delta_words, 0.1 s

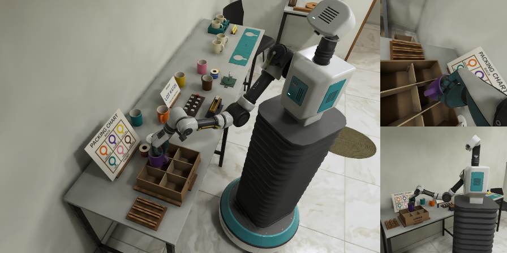R -127 1069 826, 4 100 3, -92 5 -39, 0, tips 18 36 125, 21 52 121, 5 49 116, -10 40 66, -21 39 60. Base. Camera 1227, 1 73 68, 100 -1 0

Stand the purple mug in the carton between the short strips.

R right 2 down 25 tipaway 0 open 1t498533485i499485491m501491494r500500499l500500500
